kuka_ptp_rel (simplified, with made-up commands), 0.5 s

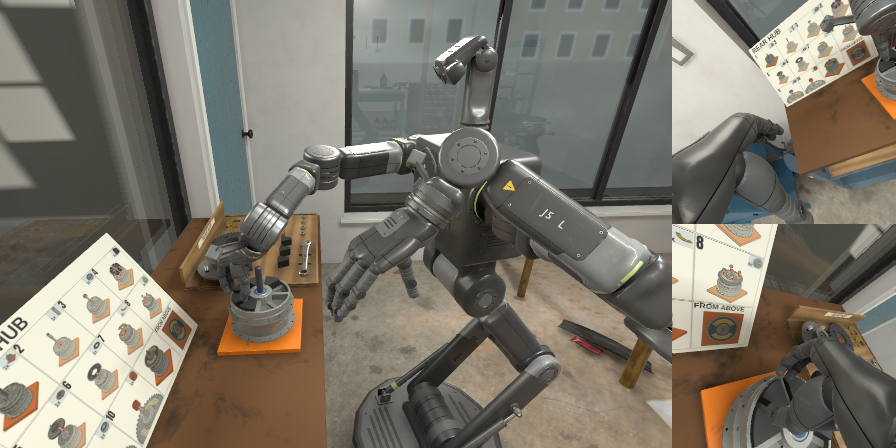R joints 94 -12 -99 50 64 -100 115, 570 44 122, 1 0 -100, 57 -82 1, 36, tips 15 22 124, 24 73 125, 7 73 125, -10 41 66, -21 40 59. L joints 84 86 -47 125 87 -91 38, 359 364 301, 0 -1 -100, -100 0 0, 96, tips 15 12 123, 21 -106 124, 4 -106 125, -13 -107 122, -28 -104 102. Torso joints 316. Base. Camera 511 765 617, -21 -88 -43, -97 23 0

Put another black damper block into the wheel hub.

R: PTP_REL {A1 5.70, A2 5.40, A3 4.63, A4 8.98, A5 2.04, A6 -6.82, A7 0.67}
R: GRIP(44.9)
R: SET_thumb({thumb_x -0.5, thumb_y 3.8, thumb_z -0.6})
R: SET_index({index_x 0.0, index_y 2.1, index_z 0.0})
R: SET_middle({middle_x -0.3, middle_y 0.0, middle_z -0.1})
L: PTP_REL {A1 0.09, A2 -0.25, A3 0.04, A4 0.10, A5 -0.09, A6 -0.25, A7 0.23}
